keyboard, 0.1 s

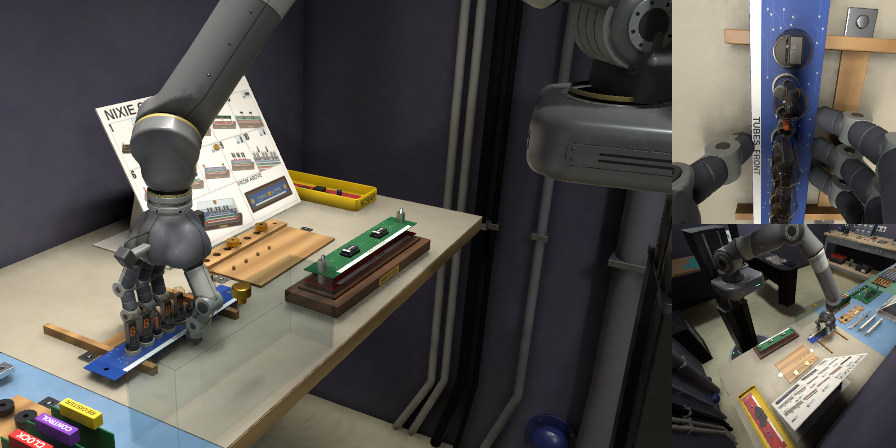R -220 516 918, -3 100 2, -87 -4 49, 50, tips 0 -39 176, 30 35 178, 0 35 178, -30 35 178. Base. Camera 541, 1 36 93, 100 -3 0

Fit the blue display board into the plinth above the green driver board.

> r4 x15
